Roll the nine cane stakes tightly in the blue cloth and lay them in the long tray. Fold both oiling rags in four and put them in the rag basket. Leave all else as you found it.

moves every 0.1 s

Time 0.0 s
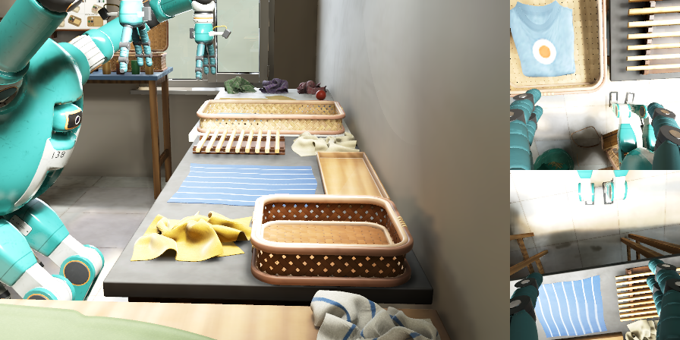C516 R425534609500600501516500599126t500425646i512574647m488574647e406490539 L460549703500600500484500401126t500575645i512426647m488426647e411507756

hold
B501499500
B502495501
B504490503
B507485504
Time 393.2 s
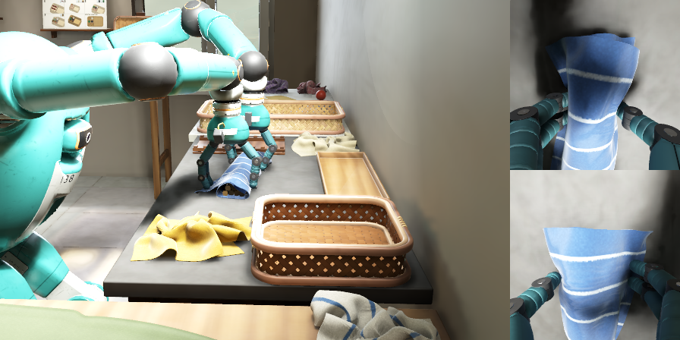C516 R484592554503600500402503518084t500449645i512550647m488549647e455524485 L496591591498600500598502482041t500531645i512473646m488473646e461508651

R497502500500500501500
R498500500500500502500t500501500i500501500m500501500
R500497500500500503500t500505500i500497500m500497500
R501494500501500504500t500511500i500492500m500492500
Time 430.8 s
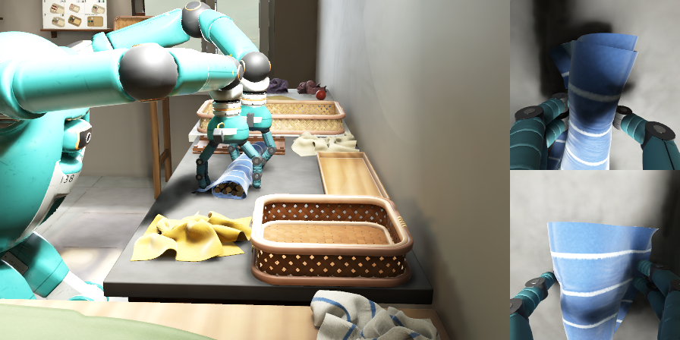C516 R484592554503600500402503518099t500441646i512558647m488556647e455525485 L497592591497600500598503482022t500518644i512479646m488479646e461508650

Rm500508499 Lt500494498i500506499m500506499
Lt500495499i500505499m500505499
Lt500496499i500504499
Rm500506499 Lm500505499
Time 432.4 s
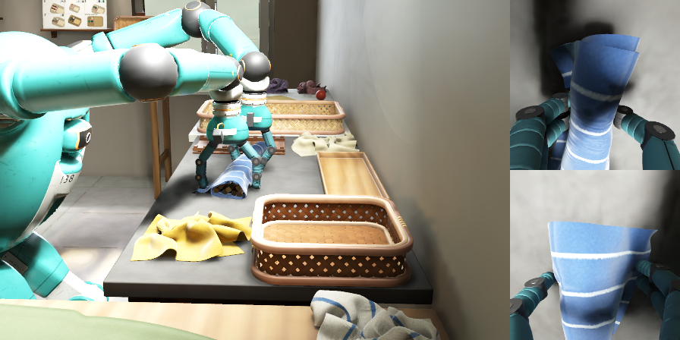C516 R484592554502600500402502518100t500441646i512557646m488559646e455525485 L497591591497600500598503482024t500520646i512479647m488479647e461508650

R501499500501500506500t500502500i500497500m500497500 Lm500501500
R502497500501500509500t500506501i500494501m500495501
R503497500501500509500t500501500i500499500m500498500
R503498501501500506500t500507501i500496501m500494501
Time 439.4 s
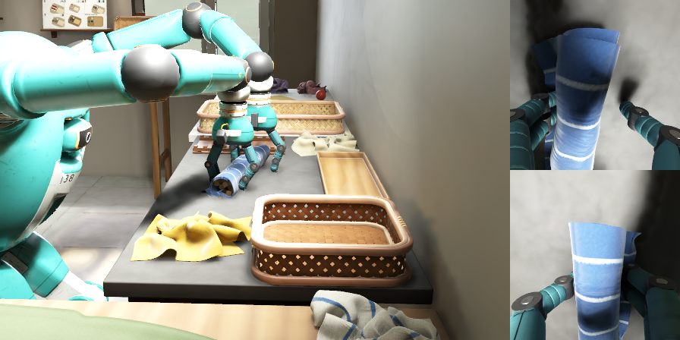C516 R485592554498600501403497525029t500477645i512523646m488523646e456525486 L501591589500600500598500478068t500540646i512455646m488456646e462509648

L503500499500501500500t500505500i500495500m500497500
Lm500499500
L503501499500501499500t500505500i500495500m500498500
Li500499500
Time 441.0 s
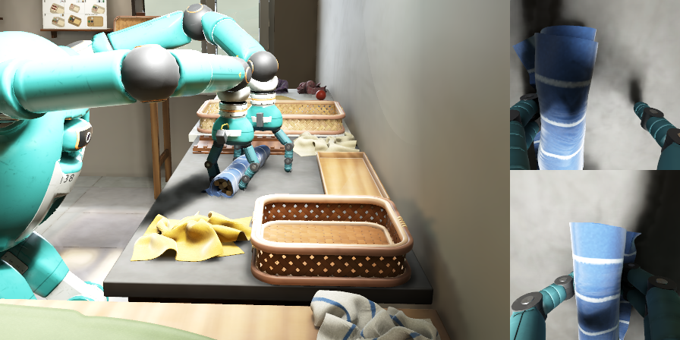C516 R485592554498600501403497525029t500477645i512523646m488523646e456525486 L504591588503600499597497475100t500558646i512441647m488440646e462510646

L495502502i500499500m500503501
L494502502i500500499
L493502502i500501500
L492502502m500501500e497495504
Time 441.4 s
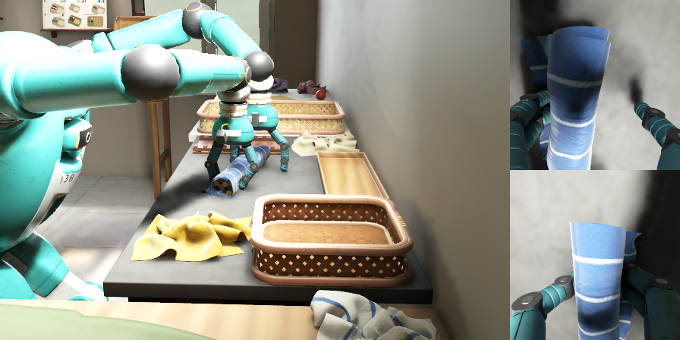C516 R485592554498600501403497525029t500477645i512523646m488523646e456525486 L501591589503600499597497475098t500558646i512442646m488444647e462509648

L492502503e497495504
L492502503e497496505
L492502503
L492502502m500498500
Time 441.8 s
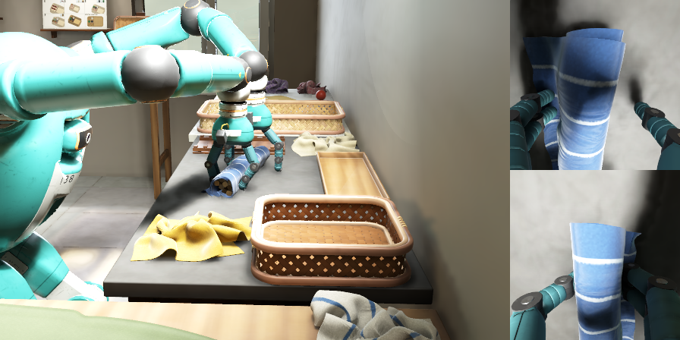C516 R485592554498600501403497525029t500477646i512523646m488523646e456526486 L498591590503600499597497475097t500558646i512443646m488444647e461507650

L492502502
L492502502
L492502503i500501500
L491502503m500498500
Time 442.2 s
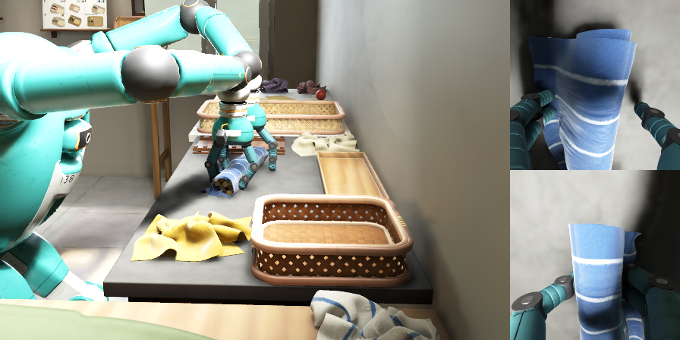C516 R485592554498600501403497525029t500477646i512523646m488523646e456526486 L495591591503600499597497475098t500558646i512443646m488444647e460506652

L492502502
L494502501
L495502501
Li500499501
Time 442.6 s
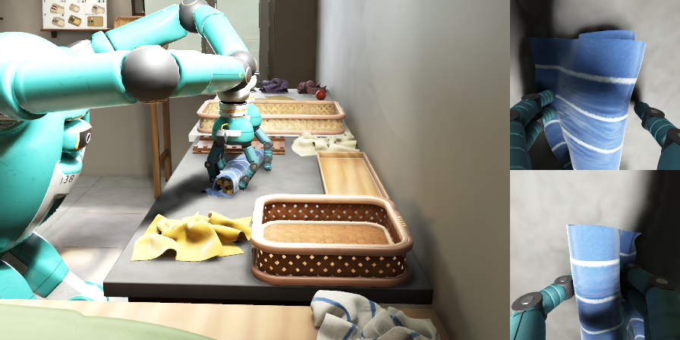C516 R485592554498600501403497525029t500477646i512523646m488523646e456526486 L492591591503600499597497475097t500558646i512444646m488443647e459505653

L499502501
hold
hold
hold
hold
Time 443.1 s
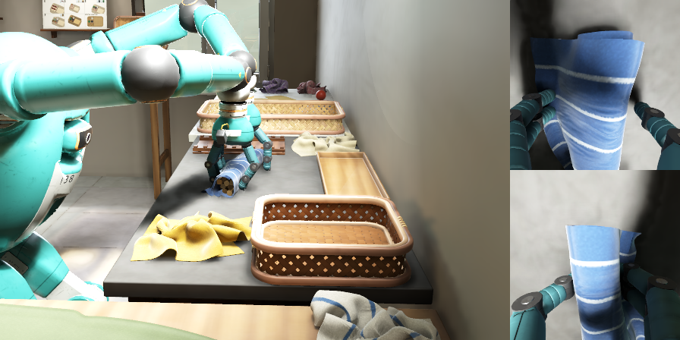C516 R485592554498600501403497525029t500477646i512523646m488523646e456526486 L492591591503600499597497476098t500558646i512444647m488442647e459505653

L501502501500500501500i500498500
L502501500501500504500t500499500i500499500
L502499499502500507500t500495500i500502500m500503500
L502497499502500509500t500497500i500502500
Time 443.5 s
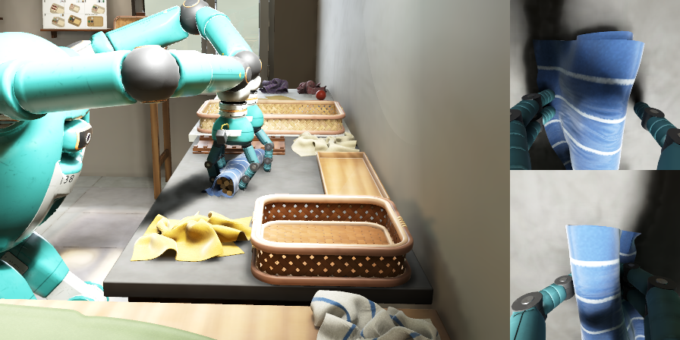C516 R485592554498600501403497525029t500477645i512523646m488523646e456526486 L492591591496600501597504476097t500557646i512443647m488443647e460507651

R500502500 L503497499502500508500t500497500i500501500
L503498499501500505500t500492501i500505501m500506501
L503499499500500504500t500498500i500504500m500504500
L503499499501500503500t500499500m500504500
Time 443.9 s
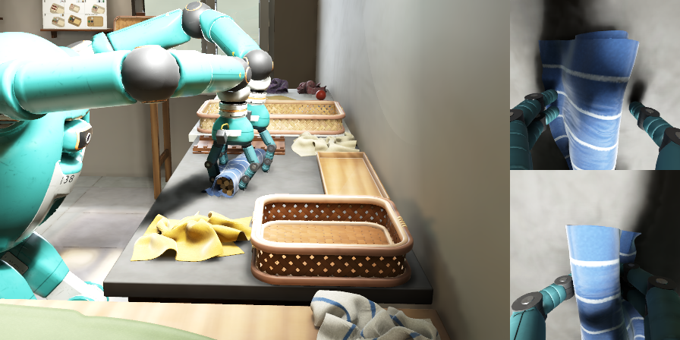C516 R485592554498600501403497525029t500477646i512523646m488523646e456525486 L493590591487599503596513476086t500551646i512447648m488448647e462509648

L504500499501500503500t500500499i500502499m500503499
L504500500501500503500i500503499m500504499
L503500500501500503500t500498500i500504500m500504500
L503501499t500497500i500505500m500504500
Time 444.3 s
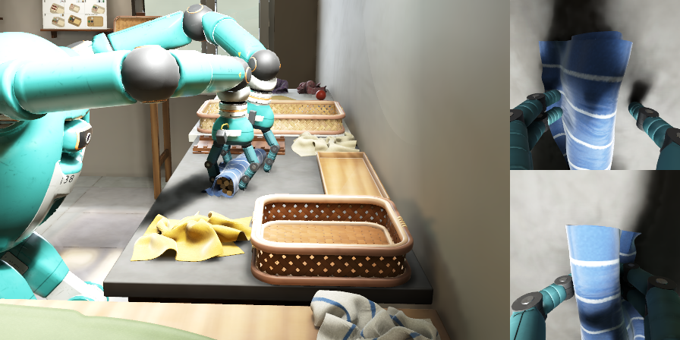C516 R485592554498600501403497525029t500477646i512523646m488523646e456525486 L494589591483598505595518476082t500550645i512451647m488452646e463510646

L502502499499500498500t500497500
L501503500499500495500t500498500i500504500m500503500
L500504501498500493500t500498500
L499504500498500492500t500497500i500504500m500503500
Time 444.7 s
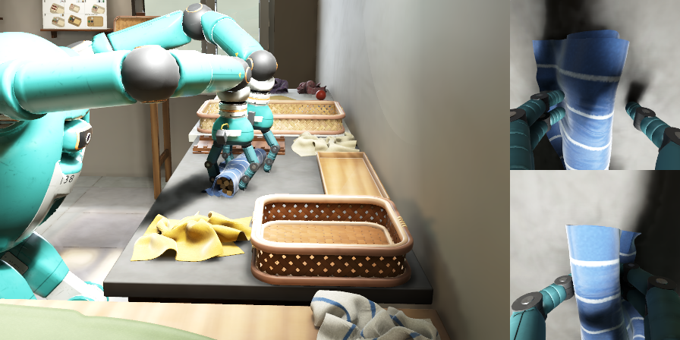C516 R485592554498600501403497525029t500477646i512523646m488523646e456526486 L495590591489599503596511476074t500547645i512455647m488455646e462509648

L499504500498500492500t500497500
L500503500498500493500i500503500m500503500
L501502500t500491500i500508500m500509500
Lt500489499i500509499m500510499
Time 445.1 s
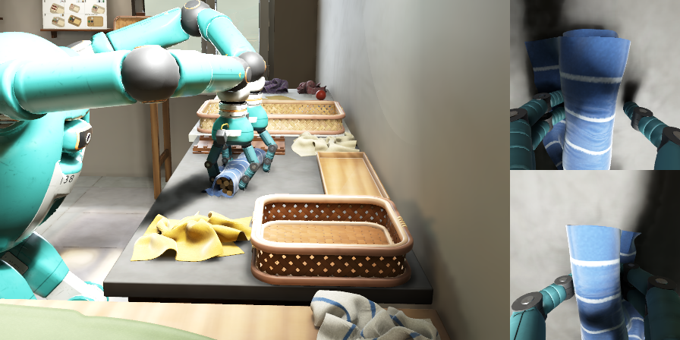C516 R485592554498600501403498525029t500477646i512523646m488523646e456526486 L495591591499600500597501476067t500543645i512458647m488459646e461508651

L502502500t500484498i500514499m500514499
Lt500499500i500501500m500500501
Lt500503501i500500501m500498501
L501501500i500497501m500495501
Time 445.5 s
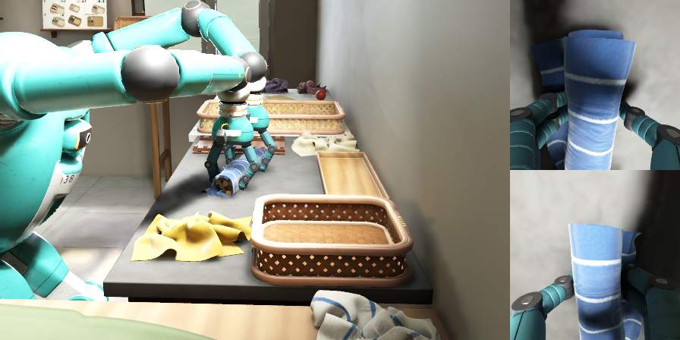C516 R485592554498600501403498525029t500477646i512523646m488523646e456526486 L495592590498600500597502475051t500535645i512466646m488467646e461508650

Lt500500501i500500501m500498501
L500502500500500501500t500499500
Lt500497500i500502500m500502500
Lt500496499i500504499m500504499
